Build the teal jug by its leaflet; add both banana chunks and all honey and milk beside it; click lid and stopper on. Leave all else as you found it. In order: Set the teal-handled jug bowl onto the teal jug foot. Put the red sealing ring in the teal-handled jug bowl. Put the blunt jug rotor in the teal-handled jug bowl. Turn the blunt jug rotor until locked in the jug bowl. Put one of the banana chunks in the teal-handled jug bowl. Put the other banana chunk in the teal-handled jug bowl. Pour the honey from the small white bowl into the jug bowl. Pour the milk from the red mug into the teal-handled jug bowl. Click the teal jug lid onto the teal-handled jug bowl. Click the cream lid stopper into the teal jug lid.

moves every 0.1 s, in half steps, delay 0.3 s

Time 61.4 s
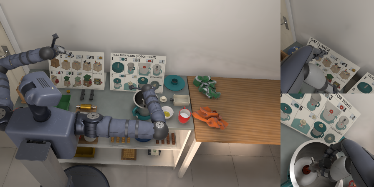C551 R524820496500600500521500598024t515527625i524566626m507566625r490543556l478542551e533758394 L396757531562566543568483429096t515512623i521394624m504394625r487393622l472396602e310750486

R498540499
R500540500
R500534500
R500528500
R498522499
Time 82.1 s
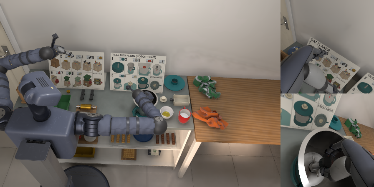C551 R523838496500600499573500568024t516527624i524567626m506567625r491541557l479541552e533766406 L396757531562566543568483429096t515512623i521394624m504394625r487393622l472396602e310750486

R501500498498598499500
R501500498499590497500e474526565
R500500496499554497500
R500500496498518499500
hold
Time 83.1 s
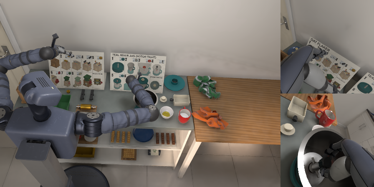C551 R523838496501600500591499458024t515527624i524566625m506566625r490543556l478542551e526778433 L396757531562566543568483429096t515512623i521394624m504394625r487393622l472396602e310750486

R501500498500500500500
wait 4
Rt501505499i499497499m500498499
Rt500499500i500501500m500501500
Rt500498500i500502500m500502500
R498498499t500498500i500503500m500503500
Rt500497500i500504500m500504500
Rt500496500i500505500m500505500r500498502l500499501
R500500500t500497500r500499504l501497503
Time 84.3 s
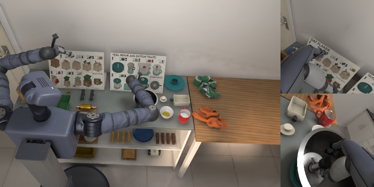C551 R524838496501600499591499458027t515524624i524567625m506567625r490543556l478542551e526778433 L396757531562566543568483429096t515512623i521394624m504394625r487393622l472396602e310750486

Rr500497504l501498505
R500500500r500499506
Rr500500504l500500502
R500500500500472500500r500500504l500500502
R501500498500432500500
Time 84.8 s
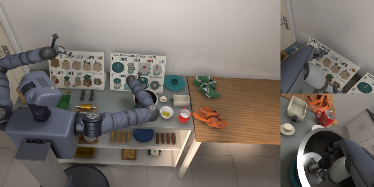C551 R524838496501600499591499458037t515521624i524573625m506573625r490540560l479539555e526778433 L396757531562566543568483429096t515512623i521394624m504394625r487393622l472396602e310750486

R500500496500410500500r500500502l500500502
R500500496500404500500
R499498497499404502500m501500500r500500501l500500502
R498498499499404502500
R500500500501404503500
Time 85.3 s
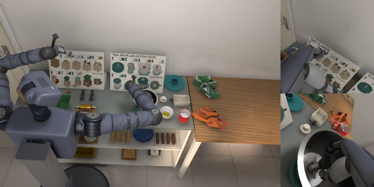C551 R524838496501600499600499509037t515520624i524573625m506573625r490540565l478539558e530775424 L396757531562566543568483429096t515512623i521394624m504394625r487393622l472396602e310750486

R500500500501404503500
R498498499502412501500
R501500498502422501500
R503500499499430502500
R502500501499436502500
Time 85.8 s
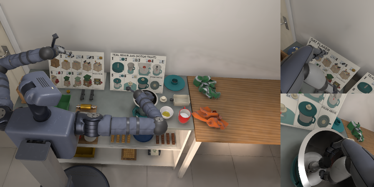C551 R523838496501600499554501584037t515520624i524573625m507573625r490540566l478539560e534764404 L396757531562566543568483429096t515512623i521394624m504394625r487393622l472396602e310750486

R501498503501442503500
R501498503502444501500
R500498500502454501500
R500500500500476500500
R500500500
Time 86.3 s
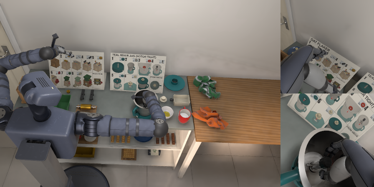C551 R523838496501600498499502600037t515520624i524573625m507573625r490540566l478539560e534760398 L396757531562566543568483429096t515512623i521394624m504394625r487393622l472396602e310750486

hold
Rt500505500i500495500m500495500
hold
Ri500495500m500495500
Rt500504500i500495500m499500500
Rt500504500i499500500
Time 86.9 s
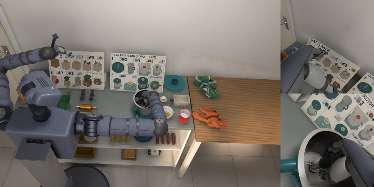C551 R524838496501600499478501597035t515521624i524572625m507572625r490540566l478539560e534761399 L396757531562566543568483429096t515512623i521394624m504394625r487393622l472396602e310750486

Rt500501500i499499500m500499500
Rt501503499i499496499m500497499r500500499l501500499
Rt501508498i499493498m500494498r500500497l501500497
Rt501509498i499493498m500494498
Rt501507499m500496499r500500497l501500497
R501500498500510500500i500495499r500500497
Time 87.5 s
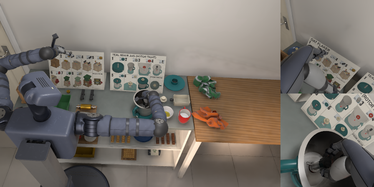C551 R524838496501600499478501597027t515527624i524568626m506569625r490540566l479539560e534761399 L396757531562566543568483429096t515512623i521394624m504394625r487393622l472396602e310750486

R501500498500534500500r500500497l501500498
R499500497500550500500r500500497l500500498
R499500497500556500500
R500500500500562500500t501508498i498493499m500495499r500501497l500500498
R500500500503566499500t502509497i498492498m500494498l500501498
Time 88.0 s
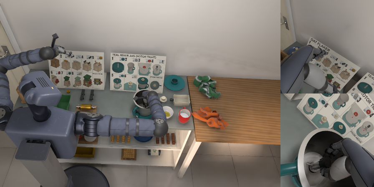C551 R524838496501600499485501599025t515527624i524567625m506568625r490540561l479539556e534760399 L396757531562566543568483429096t515512623i521394624m504394625r487393622l472396602e310750486

R500500500503572499500t502510497
R500500500500584500500t502509497i499493498r499501499l500501499
R500500500500594500500t501506499i499495499m500497499r499501499l500501499
R501500498501596498500t501507499i499494499e494534571
R501500498501596498500t501509498m500496499r500501499l500501499
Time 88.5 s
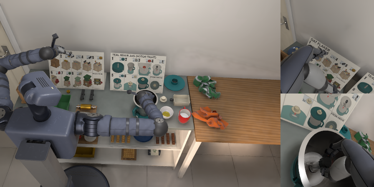C551 R523838496500600499548500588024t515528624i524567625m506568625r491541557l479540552e534762401 L396757531562566543568483429096t515512623i521394624m504394625r487393622l472396602e310750486

R503500499498596499500
R501500498498596499500m500497499r500502499
R501500498498596499500
R501500498498584499500t501506499i499497499m500499500r500501500
R502500496498546499500t500502500i500499500r500499500
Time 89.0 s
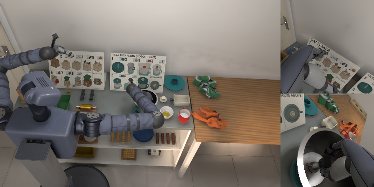C551 R523838496500600500599500516025t515527624i525566626m506567625r490542556l478541551e531772420 L396757531561566543568483429096t515512623i521394624m504394625r487393622l472396602e310750486

Rt500499500i500501500m500501500
R500500496500502500500t501498500i500503500m500503500r500499500
Rt500497500i500504500m500504500
Rt500496500i500507500m500505500r500500501l500500501
Rt500496500i500505500r500500503l501498503
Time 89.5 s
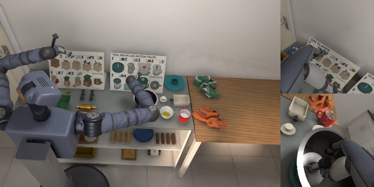C551 R524838496501600500592499460027t514525624i525567626m506567625r490542556l478542551e527778432 L396757531562566543568483429096t515512623i521394624m504394625r487393622l472396602e310750486

Rt500498500i499502500r500499503l501498505
Rr500498506l500499503
Rr500500504l500500502
R500500500500488500500r500500504l500500502
R502500501500450500500r500500502
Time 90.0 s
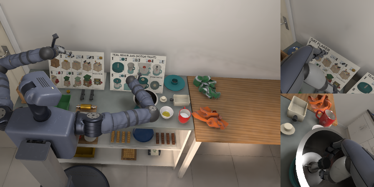C551 R524838496500600499591499459038t514520624i524574626m506573625r490542559l479540554e527778432 L396757531562566543568483429096t515512623i521394624m504394625r487393622l472396602e310750486

R500500500500418500500r500500502l500500502
R499498497500406500500r500500502
R499498497500404500500l500500502
R500500500499404502500r500499501
R499500502499404502500l501500501
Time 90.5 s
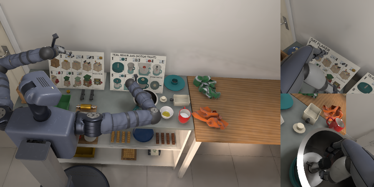C551 R524838496501600499599499484038t514520624i524573626m506573625r490541564l478540557e529775425 L396757532562566543568483429096t515512623i521394624m504394625r487393622l472396602e310750486

R498498499501404503500
R498498499501408503500
R500498500502418501500
R503498499502428501500
R502498501501434503500
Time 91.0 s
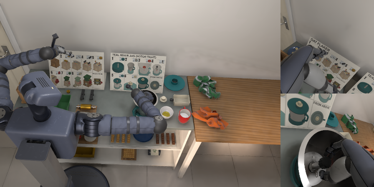C551 R524838496501600498573501569038t514520624i524573626m506573625r490540566l479539559e534765405 L396757531562566543568483429096t515512623i521394624m504394625r487393622l472396602e310750486

R501498503501438503500
R502500501500442500500
R502500501500448500500
R499498502502468501500
hold
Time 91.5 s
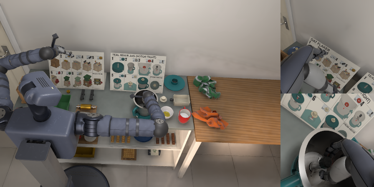C551 R523838496500600499503501600038t514520624i524573626m506573625r490540566l479540559e534760398 L396757531562566543568483429096t515512623i521394624m504394625r487393622l472396602e310750486

R498500499500498500500
R501500498t501505500i500495500m500496501
Rt501506500i500494500
Ri500494500m500495500
Rt500505500i500498500m500494500
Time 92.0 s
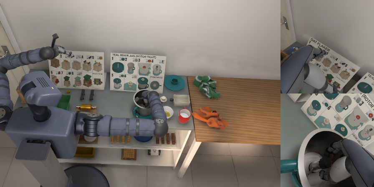C551 R524838496501600499478501597038t514520624i524573626m506573625r490540566l479540559e534761399 L396757531562566543568483429096t515512623i521394624m504394625r487393622l472396602e310750486

Rt500500499i500498499m500498499
Rt500504499i499496499m500497499r500500499
Rt501509498i499494499m500495498r500500497l500500498
Rt501512497i499492498m500493497
R499498497500504500500r500500497l501500497
R499500497500524500500i499492498m500493497r500500497
